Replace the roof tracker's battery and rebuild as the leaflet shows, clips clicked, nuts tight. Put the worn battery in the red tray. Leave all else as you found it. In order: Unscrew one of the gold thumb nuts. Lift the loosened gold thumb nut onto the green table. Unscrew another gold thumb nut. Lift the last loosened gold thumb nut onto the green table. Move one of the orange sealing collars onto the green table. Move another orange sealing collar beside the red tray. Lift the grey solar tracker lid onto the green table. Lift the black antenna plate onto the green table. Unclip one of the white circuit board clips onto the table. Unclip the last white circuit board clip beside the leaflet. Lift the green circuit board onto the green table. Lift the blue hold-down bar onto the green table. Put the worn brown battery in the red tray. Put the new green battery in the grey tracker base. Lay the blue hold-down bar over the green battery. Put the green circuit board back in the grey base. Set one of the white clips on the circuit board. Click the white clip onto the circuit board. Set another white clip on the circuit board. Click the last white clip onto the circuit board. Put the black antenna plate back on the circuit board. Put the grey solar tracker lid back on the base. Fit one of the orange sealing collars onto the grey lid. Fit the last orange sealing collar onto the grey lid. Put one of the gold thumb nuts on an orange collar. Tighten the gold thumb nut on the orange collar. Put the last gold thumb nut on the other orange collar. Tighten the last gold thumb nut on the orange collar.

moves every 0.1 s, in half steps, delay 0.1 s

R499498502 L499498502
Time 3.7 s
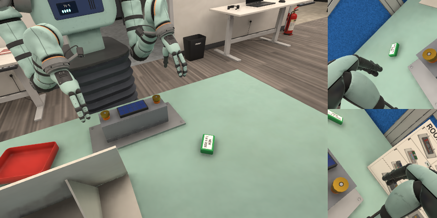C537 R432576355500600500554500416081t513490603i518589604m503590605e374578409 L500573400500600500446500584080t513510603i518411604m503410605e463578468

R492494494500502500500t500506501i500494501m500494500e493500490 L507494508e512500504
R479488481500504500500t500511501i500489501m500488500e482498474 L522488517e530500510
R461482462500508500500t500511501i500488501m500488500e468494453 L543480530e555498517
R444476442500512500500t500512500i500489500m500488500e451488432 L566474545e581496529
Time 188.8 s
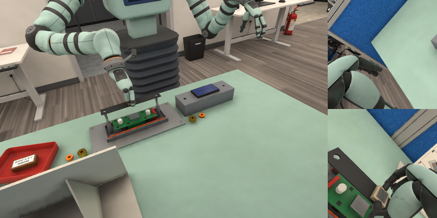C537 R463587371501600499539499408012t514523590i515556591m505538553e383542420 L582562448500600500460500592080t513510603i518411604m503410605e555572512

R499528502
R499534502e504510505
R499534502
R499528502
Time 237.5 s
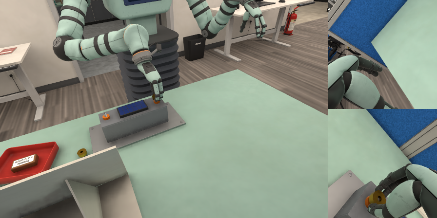C537 R484587381500600498540498409022t513522604i518556605m503556605e402552421 L582562448500600500460500592080t513510603i518411604m503410605e554572512

R497498501t500499500i500501500m500501500
Rt500498500i500502500m500502500
Rt500498500i500503500m500503500
Rt500496500i500504500m500504500
Rt500497500
Rm500502500
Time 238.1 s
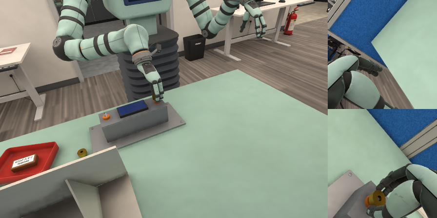C537 R484587380500600498540498409029t513518604i518560605m503560605e402552421 L582562448500600500460500592080t513510603i518411604m503410605e554572512

Rt500499500i500502500
R498496499t500499500m500501500
R489498487503500499500
R485498476504500500500
R519498494
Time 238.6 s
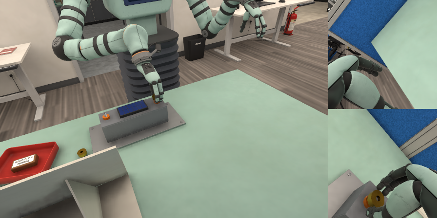C537 R483587379500600499540499408033t513517604i518562605m503562605e401552421 L582562448500600500460500592080t513510603i518411604m503410605e554572512

R553498519
R538496538
R499496540t503505500
R451498512t501502500
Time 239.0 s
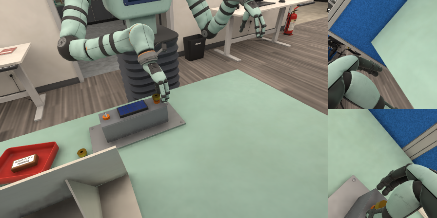C537 R489587382500600500540500409035t512515604i518562605m503562605e407553421 L582562448500600500460500592080t513510603i518411604m503410605e554572512

R425496479e434484501
R449498459t500499500e464478490
R496498461i499496500
R546498490
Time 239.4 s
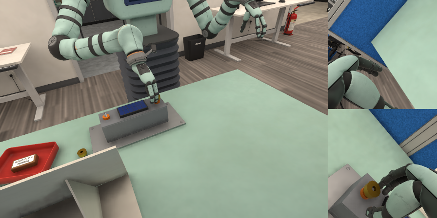C537 R479587379500600500541500409034t513517604i518564605m503563605e398551421 L582562448500600500460500592080t513510603i518411604m503410605e554572513

R575498526
R548496546
R500496543t504506500
R451496512t501502500
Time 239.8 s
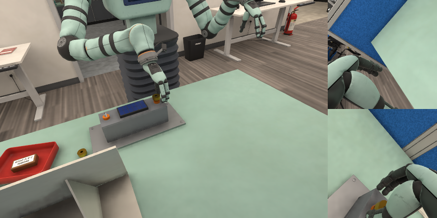C537 R489587382500600500540500409036t512514605i518562606m503562605e407553421 L582562448500600500460500592080t513510603i518411604m503410605e554572512

R424496478
R449500459
R496500460
R548496491e549494485
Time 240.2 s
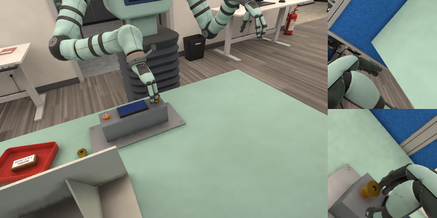C537 R479587379500600500541500409035t513516605i518563606m503563605e398552422 L582562448500600500460500592080t513510603i518411604m503410605e554572513

R575496526e563504492
R546496545
R500496543t504506500
R451498512t501502500
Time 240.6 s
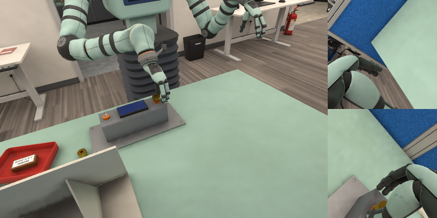C537 R489587382500600500540500408035t512515605i518562606m503562605e407553421 L582562448500600500460500592080t513510603i518411604m503410605e554572513

R424498478
R447498459
R494498460
R546498490
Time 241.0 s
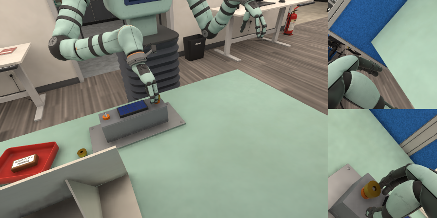C537 R479587379500600500541500409034t513516605i518563606m503563605e398552421 L582562448500600500460500592080t513510603i518411604m503410605e554572513

R575496526
R549496544
R500496543t505505500e491510509
R449498511t501502500e450498505
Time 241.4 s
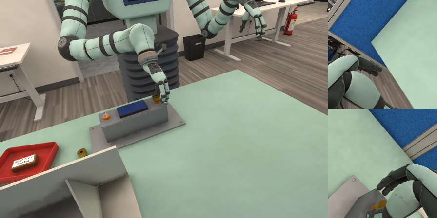C537 R489587382500600500540500409035t511515605i518562606m503562605e407553421 L582562448500600500460500592080t513510603i518411604m503410605e554572512

R424498478e436486502
R449498459
R496498461
R546498490
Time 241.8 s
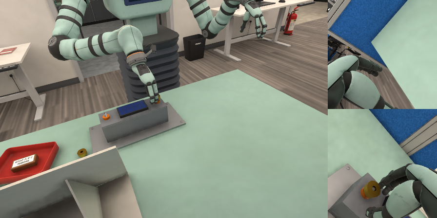C537 R479587379500600500541500409034t513517605i518563606m503563605e398551421 L582562448500600500460500592080t513510603i518411604m503410605e554572513

R573496525
R546496545t502501500
R500496543t505505500
R451498512
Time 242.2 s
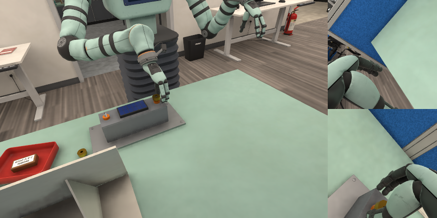C537 R489587382500600500540500409035t511515605i518562606m503562605e407553421 L582562448500600500460500592080t513510603i518411604m503410605e554572512

R426498477t501501500
R449498459
R494498460
R546498490e547494484
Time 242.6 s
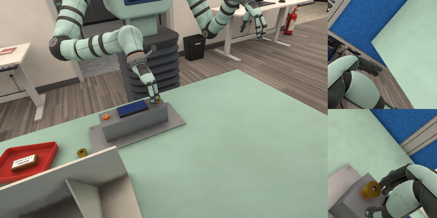C537 R479587379500600500541500409034t513517605i518563606m503563605e398552422 L582562448500600500460500592080t513510603i518411604m503410605e554572513

R575496526
R549496544t502501500
R500496543t504505500
R451498512
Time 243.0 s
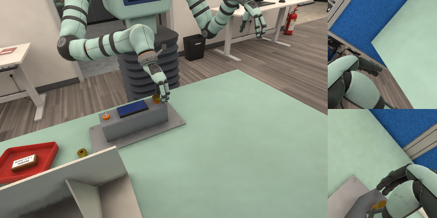C537 R489588382500600500540500409035t512515605i518562606m503562605e407553421 L582562448500600500460500592080t513510603i518411604m503410605e554572512

R424498478
R447498459
R494498460
R548498491
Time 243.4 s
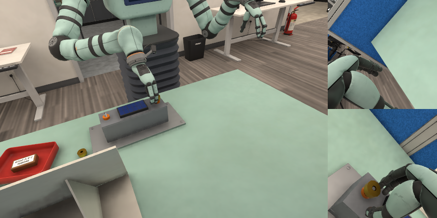C537 R479588379500600500541500409034t513517605i518563606m503563605e398552422 L582562448500600500460500592080t513510603i518411604m503410605e554572513

R575496526
R547494543t502501500
R500496543t504505500e491508509
R451498512t501502500
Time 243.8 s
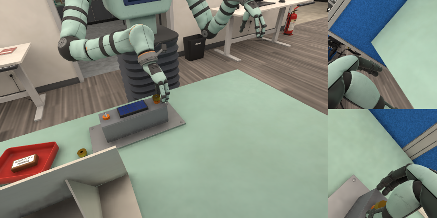C537 R489587382500600500540500409035t512515605i518562606m503562605e407553421 L582562448500600500460500592080t513510603i518411604m503410605e554572512

R424498478
R449500459
R496500461
R546496490
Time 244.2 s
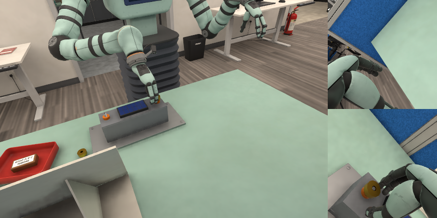C537 R479588379500600500541500409034t513517605i518563606m503563605e398552421 L582562448500600500460500592080t513510603i518411604m503410605e554572513

R573496525
R549496544t502501500
R501496541t504505499
R449498511
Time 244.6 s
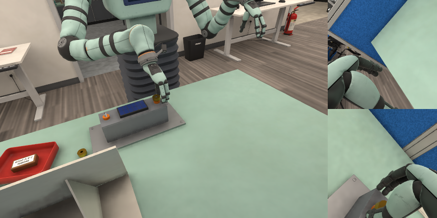C537 R489588382500600500540500409035t512515605i518562606m503562605e407553421 L582562448500600500460500592080t513510603i518411604m503410605e554572512

R426498481e436484500
R466498480
R516496491t500499500
R528496499i499497499
